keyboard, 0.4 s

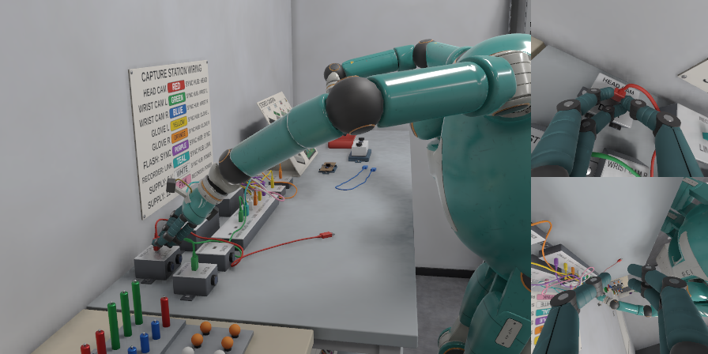R 206 271 1669, -7 67 -74, 92 -25 -30, 23, tips 0 -21 145, 12 19 147, -12 19 147. L -231 402 1120, -71 69 15, -6 -27 96, 0, tips 0 11 144, 12 -15 147, -12 4 144. Base. Camera 1275, -1 24 97, 100 3 0

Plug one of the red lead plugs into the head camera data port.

R> x1 L> f3 thumb 0 -3 -2 index 0 3 -2 middle 0 2 -2
